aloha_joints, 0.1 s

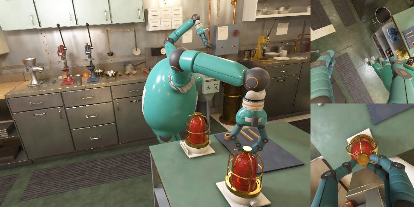R joints 51 130 -75 72 -50 80 145, 179 -738 215, 0 0 -100, 99 -16 0, 27, tips 0 -22 145, 12 26 147, -12 18 147. L joints 80 121 -30 97 -47 102 -84, 309 424 438, 34 -28 -90, -29 -94 18, 126, tips 0 75 145, 12 -74 147, -12 -74 147. Torso joints 477. Base. Camera -108 -1308 617, -2 93 -37, 100 0 -6
[1.388, 2.104, -0.530, 1.700, -0.820, 1.774, -1.468, 1.00, 0.000, 0.075, 0.145, 0.012, -0.074, 0.147, -0.012, -0.074, 0.147, 0.891, 2.266, -1.302, 1.249, -0.865, 1.395, 2.523, 0.22, 0.000, -0.022, 0.145, 0.012, 0.026, 0.147, -0.012, 0.018, 0.147, 0.477, 0.000, 0.000, 0.000]

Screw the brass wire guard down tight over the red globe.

[1.389, 2.105, -0.531, 1.699, -0.820, 1.774, -1.470, 1.00, 0.000, 0.075, 0.145, 0.012, -0.074, 0.147, -0.012, -0.074, 0.147, 0.962, 2.256, -1.329, 1.248, -0.909, 1.415, 2.182, 0.31, 0.000, -0.028, 0.145, 0.012, 0.029, 0.147, -0.012, 0.030, 0.147, 0.477, 0.000, 0.000, 0.000]
